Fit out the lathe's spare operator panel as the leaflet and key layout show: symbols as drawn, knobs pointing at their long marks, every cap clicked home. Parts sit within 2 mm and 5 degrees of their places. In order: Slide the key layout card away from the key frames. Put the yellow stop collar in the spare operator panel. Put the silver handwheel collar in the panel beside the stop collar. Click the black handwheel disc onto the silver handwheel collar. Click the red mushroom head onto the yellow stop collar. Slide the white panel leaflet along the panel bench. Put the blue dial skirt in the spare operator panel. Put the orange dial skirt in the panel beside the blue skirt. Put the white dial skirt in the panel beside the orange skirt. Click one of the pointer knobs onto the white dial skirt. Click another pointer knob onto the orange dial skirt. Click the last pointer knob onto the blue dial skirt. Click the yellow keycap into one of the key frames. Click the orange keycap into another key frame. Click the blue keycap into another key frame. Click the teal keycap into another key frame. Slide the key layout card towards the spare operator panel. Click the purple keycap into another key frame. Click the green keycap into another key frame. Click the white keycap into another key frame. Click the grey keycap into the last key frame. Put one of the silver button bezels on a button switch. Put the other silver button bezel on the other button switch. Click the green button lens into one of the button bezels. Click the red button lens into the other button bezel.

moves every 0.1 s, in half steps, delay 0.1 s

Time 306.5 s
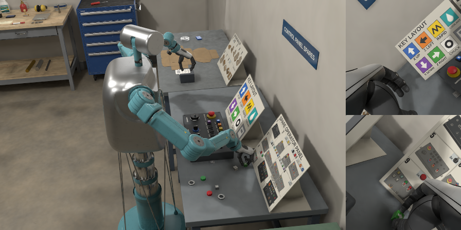C531 R574814637500600500600500507005t515533624i515561625m506544570e504743583 L506741785500600500400500494038t515480624i524427626m506426625e414709806

R478448563500524500500
R471444577500530502500m500500497
R468444589500530502500
R464450594498528500500m500500497e527504581
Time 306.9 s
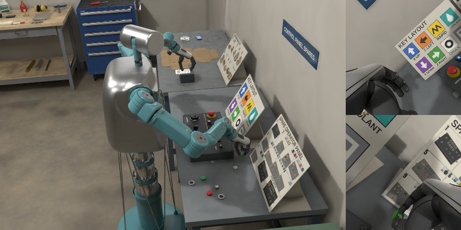C531 R569803649500600500600500491005t515533624i515561625m506544567e507742588 L506741785500600500400500494038t515480624i524427626m506426625e414709806

R459458597498524500500e523502588
R457464600500520500500m500501498e516504593
R454474602500512500500e510506593
R452484601e504504592
